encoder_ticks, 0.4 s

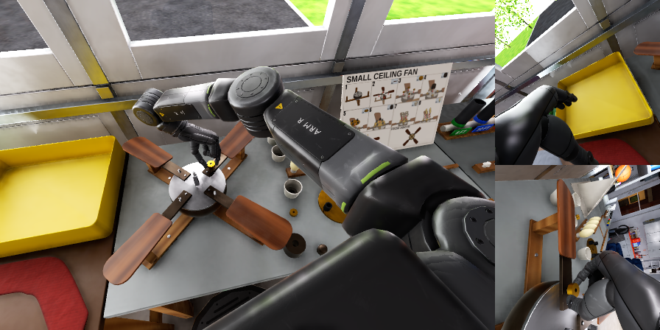R joints 85 1 -113 44 -84 114 -49, 476 -128 127, -44 5 -90, -15 -99 2, 8, tips 16 31 124, 15 63 125, 7 45 63, -10 43 56, -22 42 51. L joints 121 77 -110 116 76 -67 43, 447 352 324, 0 0 -100, -100 0 0, 96, tips 15 12 123, 21 -106 124, 4 -106 125, -13 -107 122, -28 -104 102. Torso joints 366. Base. Head -28 52. Camera 61 -32 650, 54 -29 -79, -47 -88 0
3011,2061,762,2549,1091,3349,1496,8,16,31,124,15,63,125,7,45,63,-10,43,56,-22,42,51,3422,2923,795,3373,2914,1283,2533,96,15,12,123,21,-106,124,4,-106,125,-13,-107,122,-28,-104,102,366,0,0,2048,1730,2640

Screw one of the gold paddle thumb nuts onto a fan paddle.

3046,2116,733,2673,1031,3299,1502,10,16,30,124,15,65,125,7,45,63,-10,43,56,-21,41,51,3422,2920,796,3375,2913,1281,2538,96,15,12,123,21,-106,124,4,-106,125,-13,-107,122,-28,-104,102,366,0,0,2049,1731,2639
